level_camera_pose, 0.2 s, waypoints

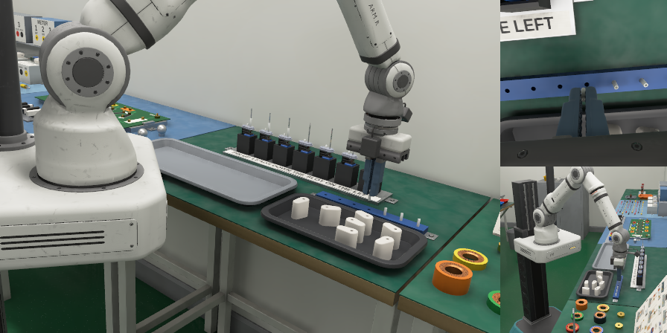R 267 355 913, 0 100 0, 77 0 -63, 4. Base. Camera 1212, 2 33 94, 100 -7 0
R567589478500600500577500437004 B500500500

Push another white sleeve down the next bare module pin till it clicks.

R563578486500600500577500437000
